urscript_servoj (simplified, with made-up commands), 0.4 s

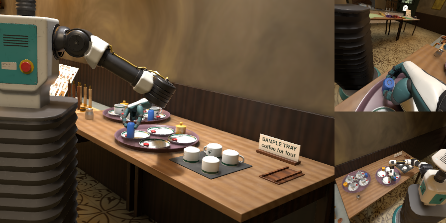R joints -1 61 104 105 -92 -46, 293 -347 892, -43 15 -89, 34 94 0, 29, tips 15 24 124, 24 67 125, 6 68 126, -10 43 56, -22 42 51. Torso joints 368. Base. Camera -1299 -514 1320, 98 1 -22, 2 -100 5
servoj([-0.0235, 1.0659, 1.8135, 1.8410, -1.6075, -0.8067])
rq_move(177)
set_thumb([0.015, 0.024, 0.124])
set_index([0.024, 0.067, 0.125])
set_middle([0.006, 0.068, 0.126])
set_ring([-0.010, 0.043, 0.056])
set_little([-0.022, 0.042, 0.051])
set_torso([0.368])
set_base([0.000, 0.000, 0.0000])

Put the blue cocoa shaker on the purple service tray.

servoj([-0.0137, 0.9655, 1.7569, 1.7389, -1.6479, -0.8506])
rq_move(216)
set_thumb([0.016, 0.038, 0.121])
set_index([0.023, 0.061, 0.124])
set_middle([0.006, 0.062, 0.123])
set_little([-0.021, 0.041, 0.051])
